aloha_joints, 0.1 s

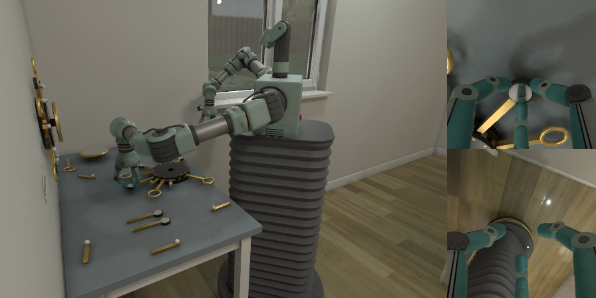R joints -50 131 20 108 -88 57 -13, 444 -384 923, 0 0 -100, -83 -56 0, 48, tips 0 -32 146, 28 16 146, -27 16 146. L joints 71 39 -74 78 -141 110 43, 572 280 867, -1 0 -100, 74 68 -1, 30, tips 0 21 146, 20 -12 146, -21 -12 145. Torso joints 379. Base. Camera -54 1166 1404, 24 -91 -35, -97 -26 1
[1.234, 0.677, -1.284, 1.354, -2.462, 1.928, 0.756, 0.21, 0.000, 0.021, 0.146, 0.020, -0.012, 0.146, -0.021, -0.012, 0.145, -0.881, 2.285, 0.348, 1.877, -1.528, 0.987, -0.229, 0.34, 0.000, -0.032, 0.146, 0.028, 0.016, 0.146, -0.027, 0.016, 0.146, 0.379, 0.000, 0.000, 0.000]

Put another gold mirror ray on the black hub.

[1.225, 0.674, -1.283, 1.365, -2.466, 1.925, 0.771, 0.11, 0.000, 0.008, 0.140, 0.002, -0.001, 0.137, -0.004, -0.002, 0.137, -0.882, 2.285, 0.348, 1.876, -1.528, 0.987, -0.230, 0.33, 0.000, -0.032, 0.146, 0.027, 0.016, 0.145, -0.027, 0.016, 0.147, 0.379, 0.000, 0.000, 0.000]
